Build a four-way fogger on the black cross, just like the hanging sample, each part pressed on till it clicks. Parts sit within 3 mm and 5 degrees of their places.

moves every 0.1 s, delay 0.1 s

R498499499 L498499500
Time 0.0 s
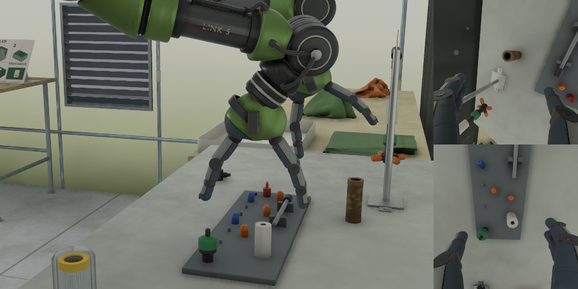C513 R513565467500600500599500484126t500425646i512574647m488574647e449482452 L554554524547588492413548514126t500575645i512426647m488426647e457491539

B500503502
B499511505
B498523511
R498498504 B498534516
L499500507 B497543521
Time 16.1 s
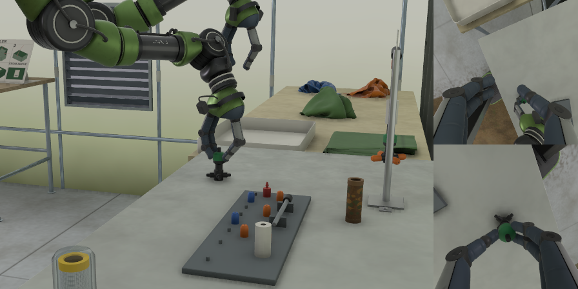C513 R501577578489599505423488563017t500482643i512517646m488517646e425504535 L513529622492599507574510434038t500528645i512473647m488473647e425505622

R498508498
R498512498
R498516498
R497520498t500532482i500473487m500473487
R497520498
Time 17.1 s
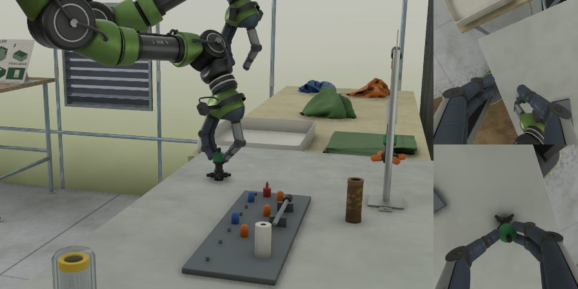C513 R502577578489599505423488563018t500483642i512518645m488518645e426504535 L513529622492599507574510434038t500528645i512473647m488473647e425505622

Rt500498500i500502500m500502500
Rt500497500i500503500m500503500 L497498499
Rt500497500i500503500m500503500
Rt500491502i500508501m500508501
Rt500490503
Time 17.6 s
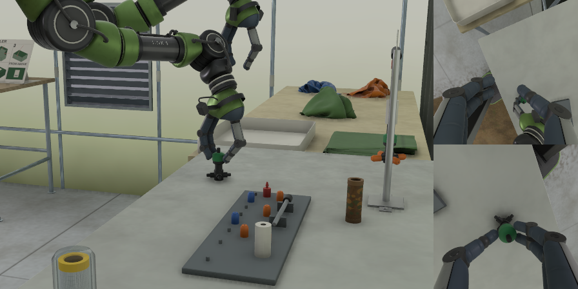C513 R501578578489599505423488563027t500478643i512523646m488523646e425504535 L513529622492599507574510434038t500528645i512473647m488473647e425506622

Rt500492502
Rt500496501
R499498499
R499492499i500501500
R499484498
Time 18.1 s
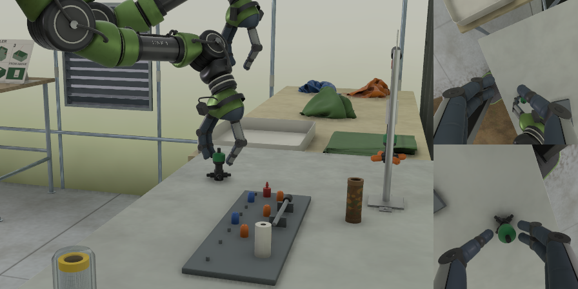C513 R501577578489599505423489563041t500470645i512528646m488528646e425504535 L513529623492599507574510434038t500528645i512473647m488473647e425505622

R501472496501498500500
R503463490501497501500t500503500i500496500m500496500
R510463474502494503500t500511500i500489500m500489500
R517470457503492504500t500509498i500493499m500493499
R523483443503491505500t500501500i500498500m500498500
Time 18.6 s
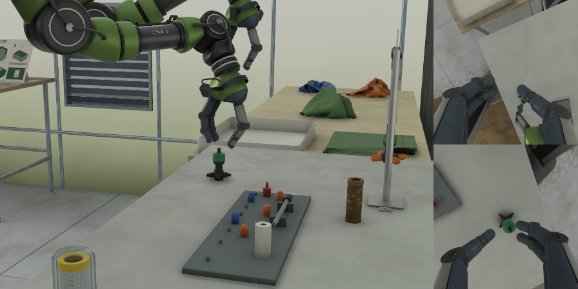C513 R503566573487599506421486560030t500476645i512523647m488523647e424505533 L513529623492599507574510434038t500528645i512473647m488473647e425505622

R526493436503490505500t500504500i500496500m500496500
R528501433503490505500t500512496i500490497m500490497
R528505433504490505500t500501501i500498500m500498500
R528507433504490505500t500505499i500495499m500495499
R528508433504490504500t500514494i500488496m500488496
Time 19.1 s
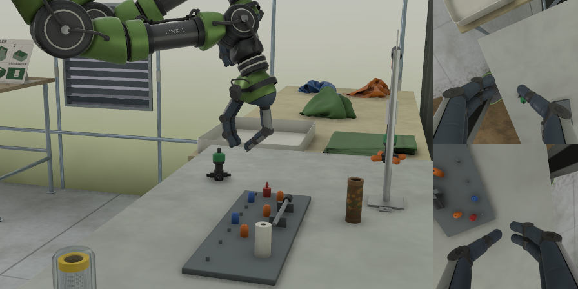C513 R515565545478597509414476546017t500483644i512517645m488516645e429505521 L513529622492599507574510434038t500528645i512473647m488473647e425505622

R527509433503490504500t500503500i500498500m500498500
R527509433503490504500t500512495i500490497m500490497
R527508434503490504500t500489505i500508503m500508503
R527508435503490504500
R522506446502492504500
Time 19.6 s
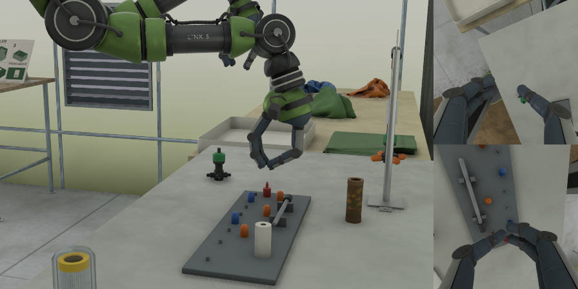C513 R526568519470595510411469532010t500486644i512513645m488513645e441500512 L513529622492599507574510434038t500528645i512473647m488473647e425506622

R516504458502494503500
R509502476
R503500488
R500499496
hold
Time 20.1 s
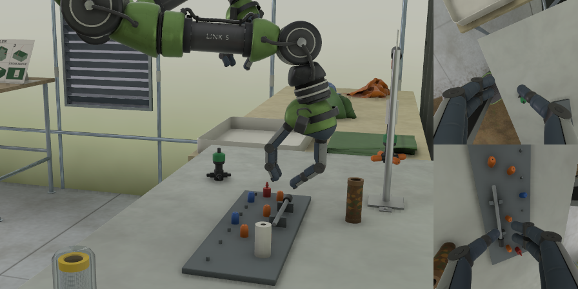C513 R530570508467594510410465527018t500481645i512517646m488517646e447495507 L513529622492599507574510434038t500528645i512473647m488473647e425506622

hold
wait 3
R499499501
hold
hold
hold
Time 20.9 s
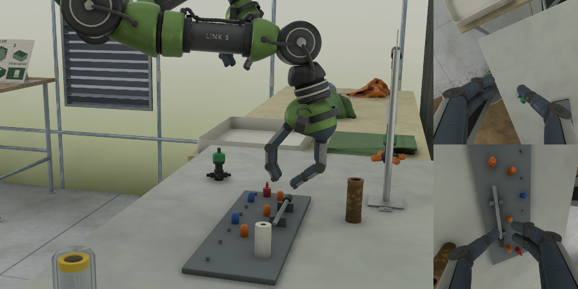C513 R530570508467594510410466527018t500481645i512517646m488517646e447495507 L513529622492599507574510434038t500528645i512473647m488473647e425506622

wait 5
R498505500
R498512500
R498521500
R499525500
R499527500
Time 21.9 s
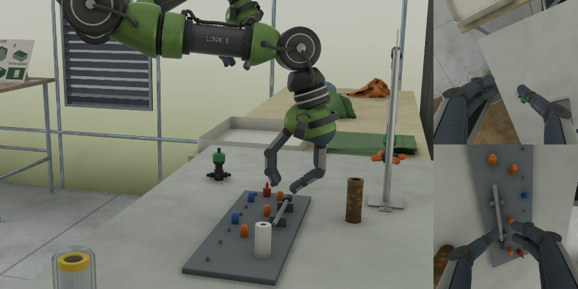C513 R530574508467594510410465527018t500481645i512517646m488517646e449494507 L513529622492599507574510434038t500528645i512473647m488473647e425506622

R499525500
R498519500
R498513500
R498507500
hold
